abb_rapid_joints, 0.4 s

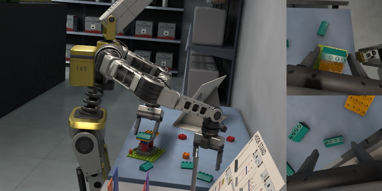R joints 74 61 -94 84 -96 71 -28, 461 -380 68, 0 0 -100, 79 -61 0, 88. L joints 67 -1 -96 102 -107 60 -14, 224 -181 109, -22 -46 -86, -90 44 0, 74. Torso joints 464. Base. Camera 90 -1806 675, 7 97 -23, 100 -5 7
T_ROB_R: MoveAbsJ [74.2,61.2,-94.4,84.2,-95.9,70.9,-28.1], vmax, fine, tool0;
T_ROB_R: g_MoveTo 87.6;
T_ROB_L: MoveAbsJ [66.8,-0.8,-96.0,102.0,-106.8,59.6,-13.9], vmax, fine, tool0;
T_ROB_L: g_MoveTo 74.3;
Set_torso [464.1];
Set_base [0.0,0.0,0.0];

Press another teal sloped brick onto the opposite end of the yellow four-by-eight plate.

T_ROB_L: MoveAbsJ [66.9,-1.1,-96.0,101.8,-106.8,59.9,-13.8], vmax, fine, tool0;
Set_base [0.0,0.1,0.0];
